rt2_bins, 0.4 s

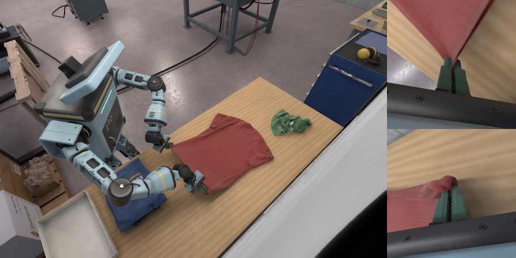R 638 -319 112, 63 -20 -75, -62 -71 -33, 4. L 384 -39 111, 23 28 -93, -49 -80 -36, 3. Base. Camera 624 -712 1207, -6 60 -80, 100 6 -3

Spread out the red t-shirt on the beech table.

0 117 118 101 128 133 129 255 117 117 100 132 131 128 255 128 128 128
